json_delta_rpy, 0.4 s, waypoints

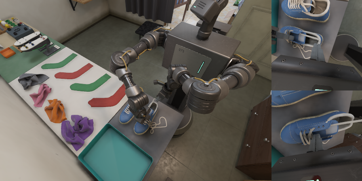R 485 -40 89, -30 11 -95, -95 -9 29, 0. L 347 -51 140, 27 -24 -93, -96 -8 -26, 0. Base. Camera 767 148 920, -41 -39 -83, -65 76 -4

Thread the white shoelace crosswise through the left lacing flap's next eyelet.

{"right": {"position": {"x": 4.0, "y": -14.7, "z": 11.6}}, "left": {"position": {"x": 0.3, "y": -0.2, "z": -0.1}}}
